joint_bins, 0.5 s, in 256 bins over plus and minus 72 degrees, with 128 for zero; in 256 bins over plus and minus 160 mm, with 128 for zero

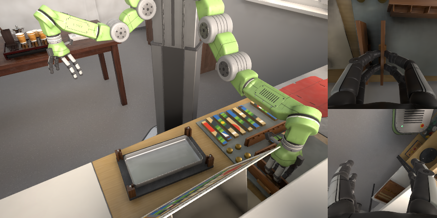R joints 35 -41 89 69 108 162 -17, 349 -385 235, 0 0 -100, 0 100 0, 126, tips 18 -74 147, 18 74 147, -18 74 147, -18 -74 147. L joints 50 29 12 49 145 110 55, 422 598 53, 0 0 -100, -77 64 0, 2, tips 18 9 146, 18 -9 146, -18 -9 146, -18 9 146. Torso joints 743. Base. Camera 1004 442 721, -71 -34 -61, -41 91 -3

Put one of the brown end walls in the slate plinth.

128 128 128 128 128 128 128 255 128 128 128 128 128 128 128 128 128 128 128 128 126 95 156 157 106 166 107 1 128 128 128 128 128 128 128 128 128 128 128 128 128 128 128 128
